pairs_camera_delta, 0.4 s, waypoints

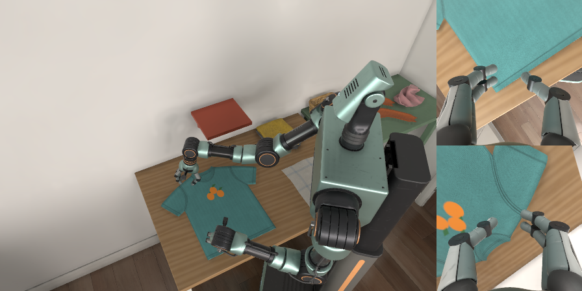R -148 170 1507, -15 68 71, -97 -25 4, 39, tips 0 -29 145, 12 27 147, -12 27 147. L 11 390 1297, -3 33 94, 97 24 -6, 40, tips 0 29 145, 12 -28 147, -12 -28 147. Base. Camera 1297, -3 -68 -74

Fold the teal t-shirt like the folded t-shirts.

R: position x=+1 y=-5 z=+22 rotation rx=+6.0 ry=-9.3 rz=-10.7 grip=+1 thumb thumb_x=+0 thumb_y=+0 thumb_z=+0 index index_x=+0 index_y=+0 index_z=+0 middle middle_x=+0 middle_y=+0 middle_z=+0 | L: position x=+2 y=+7 z=+10 rotation rx=+0.7 ry=-3.6 rz=-4.2 grip=+1 thumb thumb_x=+0 thumb_y=+0 thumb_z=+0 index index_x=+0 index_y=+0 index_z=+0 middle middle_x=+0 middle_y=+0 middle_z=+0
